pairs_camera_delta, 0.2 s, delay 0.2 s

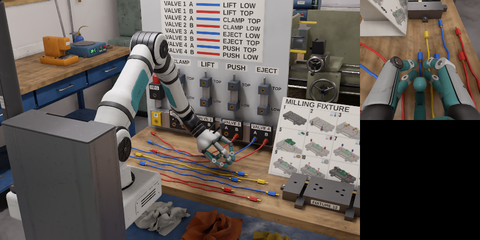R 181 163 1595, 67 74 -10, -74 67 1, 24, tips 0 -25 147, 23 -7 147, 9 11 147, 12 -17 93, -13 -4 146. Base. Camera 799, -3 -93 -38

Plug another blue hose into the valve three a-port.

position x=+33 y=+23 z=-11 rotation rx=+0.0 ry=-0.1 rz=+0.0 grip=-1 thumb thumb_x=+0 thumb_y=+0 thumb_z=+0 index index_x=+0 index_y=+0 index_z=-1 middle middle_x=+0 middle_y=+0 middle_z=+0 ring ring_x=+0 ring_y=+0 ring_z=+1 little little_x=+0 little_y=+0 little_z=+0 | base forward=+0 left=+0 turn_left=+0.0
